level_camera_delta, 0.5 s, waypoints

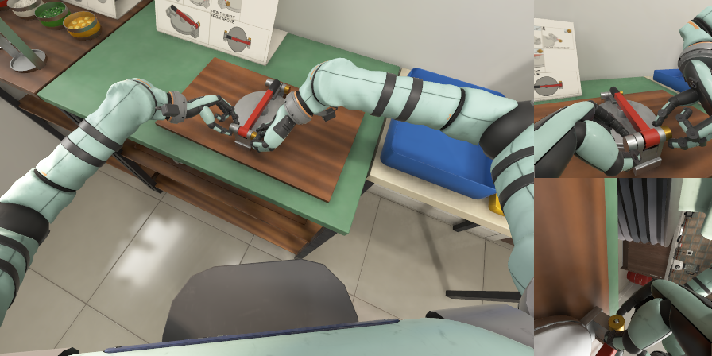R -18 437 316, -60 67 43, -43 19 -88, 13, tips 13 20 104, 13 54 104, 6 37 58. L -77 437 346, 67 67 -32, -45 2 -89, 11, tips 14 -23 103, 14 -56 104, 5 -37 58. Base. Head -5 54. Camera 503, 1 90 43, 100 -2 0

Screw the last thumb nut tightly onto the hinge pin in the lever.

R500502498603499450501t500501500i499501501m500500504 L500501503406500547489t500489498i500509498m500500498 B500500500 E500499
